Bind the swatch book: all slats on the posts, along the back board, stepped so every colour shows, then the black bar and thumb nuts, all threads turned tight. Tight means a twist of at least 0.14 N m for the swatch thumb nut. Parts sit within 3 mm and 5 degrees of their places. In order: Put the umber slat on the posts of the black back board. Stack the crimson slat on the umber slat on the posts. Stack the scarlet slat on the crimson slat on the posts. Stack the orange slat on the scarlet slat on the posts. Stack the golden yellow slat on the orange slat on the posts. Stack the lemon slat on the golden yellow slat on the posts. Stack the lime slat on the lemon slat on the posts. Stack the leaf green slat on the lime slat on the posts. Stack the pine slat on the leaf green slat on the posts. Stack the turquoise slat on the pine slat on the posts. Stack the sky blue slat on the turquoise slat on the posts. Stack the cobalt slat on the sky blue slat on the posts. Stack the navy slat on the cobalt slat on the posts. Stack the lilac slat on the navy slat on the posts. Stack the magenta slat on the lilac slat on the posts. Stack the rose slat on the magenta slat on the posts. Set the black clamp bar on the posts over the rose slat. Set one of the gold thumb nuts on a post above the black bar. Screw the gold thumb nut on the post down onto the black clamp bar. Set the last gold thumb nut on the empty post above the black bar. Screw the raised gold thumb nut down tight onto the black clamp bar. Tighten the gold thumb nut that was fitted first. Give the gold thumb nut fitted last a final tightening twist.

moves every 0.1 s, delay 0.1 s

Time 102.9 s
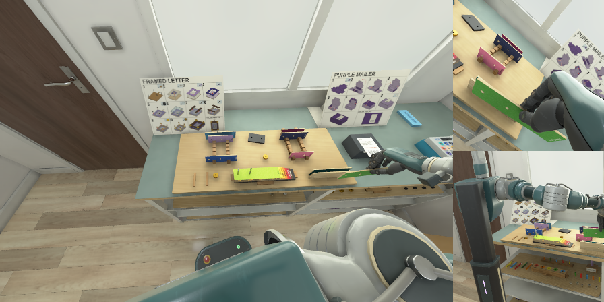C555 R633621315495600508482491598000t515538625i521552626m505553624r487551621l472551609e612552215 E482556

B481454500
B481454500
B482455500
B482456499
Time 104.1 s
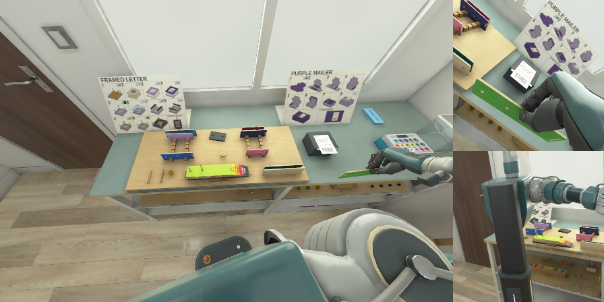C555 R632621315495600508482491598000t515538625i521552626m505553624r487551621l472551609e613551215 E482556

B498494500
hold
hold
hold
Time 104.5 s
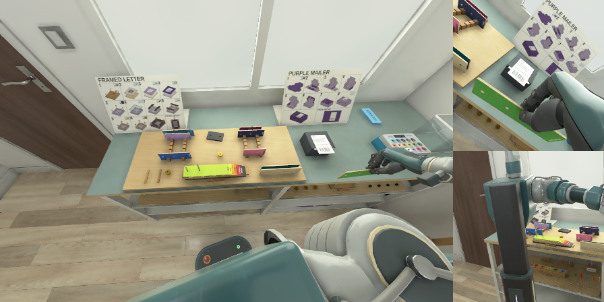C555 R632621315496600508482491598000t515538625i521552626m505553624r487551621l472551609e614551215 E482556

R499500500
hold
hold
Ri500494497m499500501
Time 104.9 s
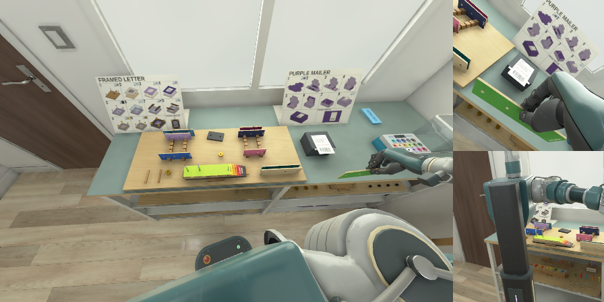C555 R632621315495600508482491598000t515538625i521552626m505553624r487551621l472551609e615552215 E482556

hold
Ri500494497m500498499
hold
R487501502497500500500i499495497
R468502505491500499500i499495497
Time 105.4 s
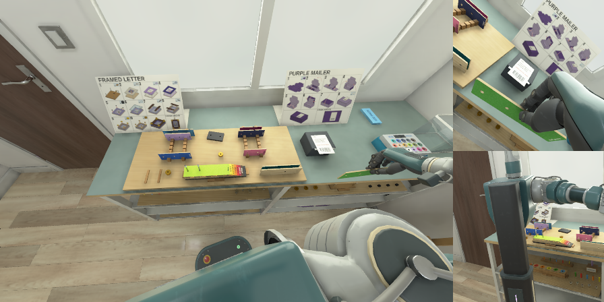C555 R632621315496600508482491598000t516538625i521552626m504552625r487551621l472551609e615551215 E482556

R452503509487500498500i499494496
R442504511484500498500
R439505511483500498500
R438505510483501499500i499490496e507482548
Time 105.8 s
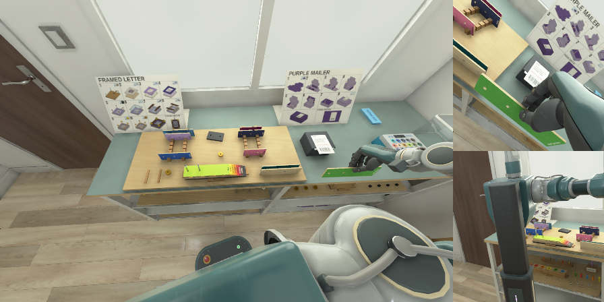C555 R615622318497600491482508598000t516540624i521555626m504553625r487550621l472551609e617536226 E482556

R438505511484501499500
R439505512484500499500
R439505512484500499500t501514495i500488496
R439505513484500499500
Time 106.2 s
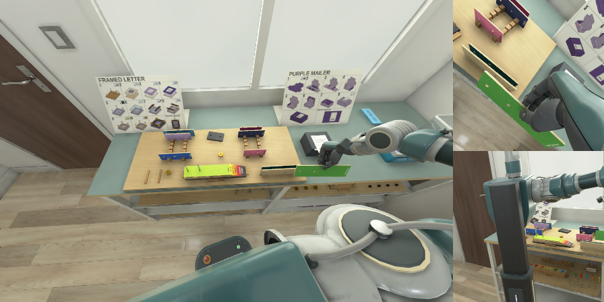C555 R589625321499595467482532593000t516540624i520555626m504553625r488550621l472551609e620533247 E482556

R439505512484500499500
R439505512484500499500
R439505510484500499500
R439505509484500499500
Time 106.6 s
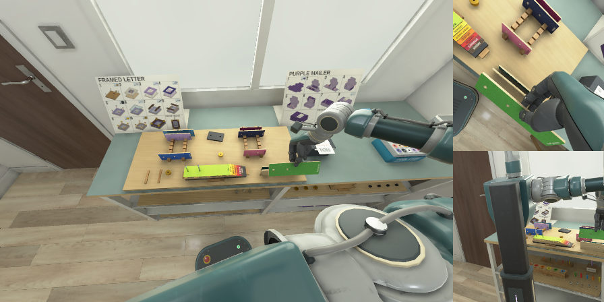C556 R563627326500584446483553583000t516540624i522555626m504553625r487550621l472551609e618547272 E482556

R439505509484500499500
R439505509484500499500
R439505509484500500500e456531552
R439505509484500500500e451526548
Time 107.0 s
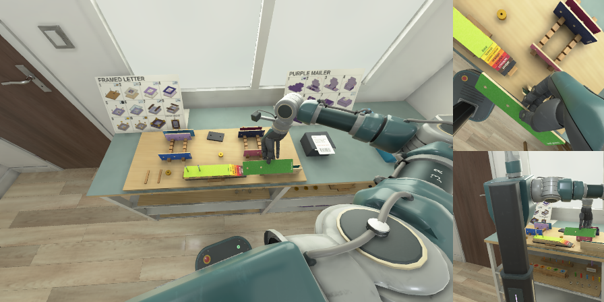C556 R537629329501569427484572568000t516540624i522555626m504553625r487550621l472551609e605564297 E482556

R439505509484500500500e447524543
R439506508484500500500e443522538
R439506508484500501500
R439506508484501501500
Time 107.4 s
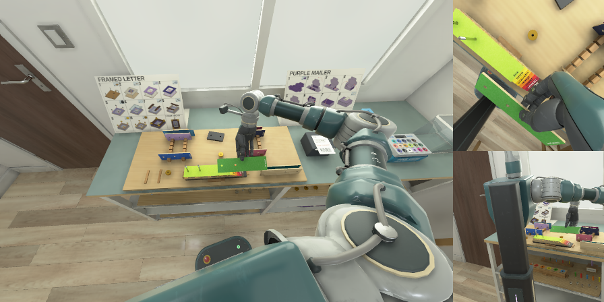C556 R512631333501549413484586548000t516540624i522555626m504553625r487550621l472551609e582574315 E482556

R443507507485501500500
R448506506487500500500
R456506505489500501500
R464506504491500501500
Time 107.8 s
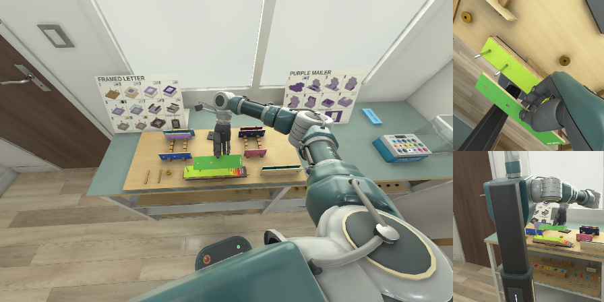C556 R488633336500527404484595527000t516540624i522555626m504553625r487550621l472551609e556582324 E482556

R475505502493500500500
R484503501496500500500
R492502500t500515494r501497499
R497501499500501500500
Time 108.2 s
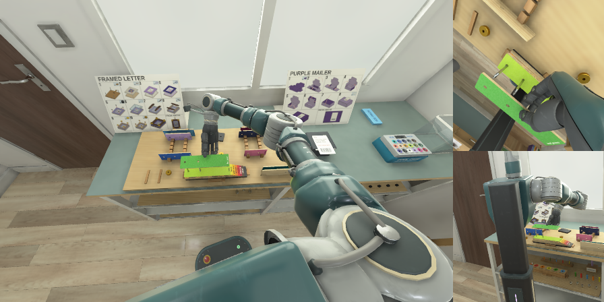C556 R476635337500516401483597516000t516540624i522555626m504553625r487550621l472551609e540585325 E482556

hold
hold
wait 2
R499499498
R499499497
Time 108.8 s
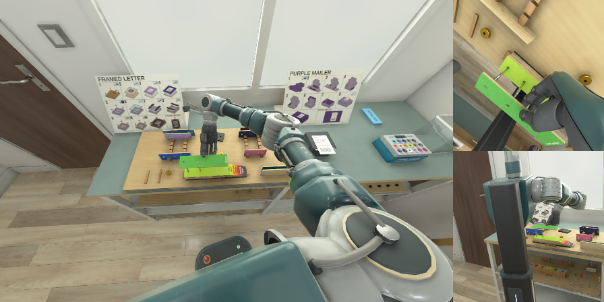C556 R475635337499516401483597516000t516540624i522555626m504553625r488550621l472551609e539585325 E482556

hold
hold
R500500498
R500503498500499500500
R501507499501499501500
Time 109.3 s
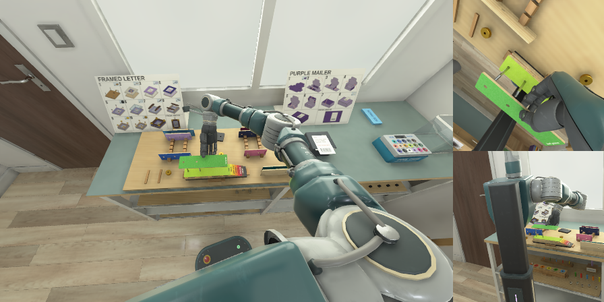C556 R475635337499516401483597516000t516540624i522555626m504553625r488550621l472551609e539585325 E482556

R501510499502499501500
R501511498503499500500
R500511498503500500500
R499511498t499514495i498488495
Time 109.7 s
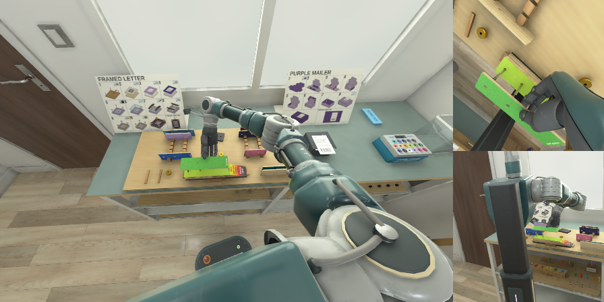C556 R476639337501519402482597518000t516540624i522555626m504553625r488550621l472551609e539586325 E482556

R499509498502500500500
R499506498502500500500
R500502499
hold
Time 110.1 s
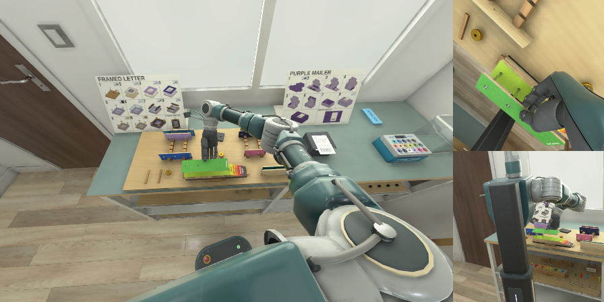C556 R476643337501521402482596521000t516539624i521554626m504553624r488549621l472551609e539588324 E482556

hold
hold
R499502498502500500500
R499505498505500501500e504498501
R499510498508500501500
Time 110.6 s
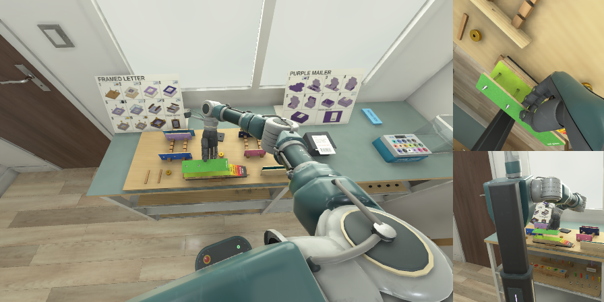C556 R476644337500522403482596522000t516539624i521554626m504553624r488549621l472551609e539588324 E482556

R499512498509500501500
R499511497508500500500
R500508498507501500500t500511496i500492497m500499500r500498499
Rt500504499i500497499m500499500r500499500
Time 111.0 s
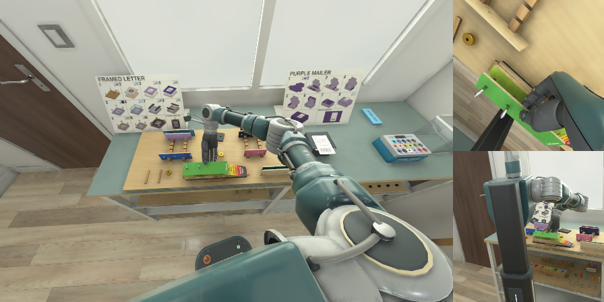C556 R476649337500534406481592533000t516539624i521554626m504553624r488549621l472551609e543588324 E482556

R500501498t500499500i500501500m500501500r500501500
R499500499t500499500r500502500l500502500
Rt500498500i500502500m500502500r500502500l500503500
Rt500498500i500502500m500503500r500503500l500503500
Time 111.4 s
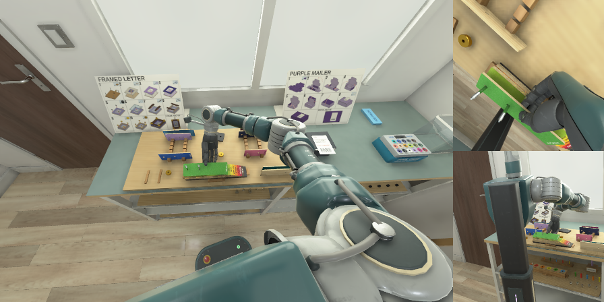C556 R476650337500537407481591536002t516537625i521556626m504554625r488551621l472551609e544588323 E482556

Rt500497500i500503500m500503500r500503500l500503500
Rt500499500
hold
hold
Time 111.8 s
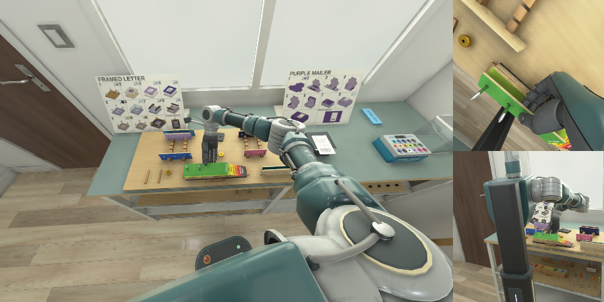C556 R476650337500536407481591536008t516535625i521559626m504557625r488554621l472555609e544588324 E482556

hold
hold
R499499503
R499497508501499500500
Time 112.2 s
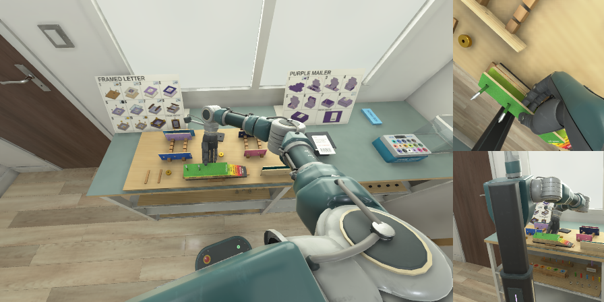C556 R476650337500536407481591536008t516535625i521559626m504557625r488554621l472555609e544588324 E482556

R498491511502495500500
R498485511503490500500
R497477508506483501500r500503500l500503500
R498472503508478501500i500500499m500501500r500505500l500506500
